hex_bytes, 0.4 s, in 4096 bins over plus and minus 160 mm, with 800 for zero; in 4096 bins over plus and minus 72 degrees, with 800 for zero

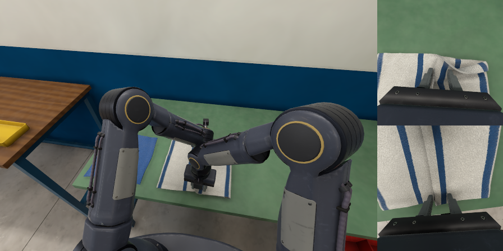R 42 654 295, 0 100 0, 97 0 -23, 36. L 81 652 501, 12 85 51, 97 0 -22, 36. Base. Camera 1501, 0 71 70, 100 0 0

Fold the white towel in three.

7E267A5E28017FF7F4AC89386786408047AA7F1AB7800800800
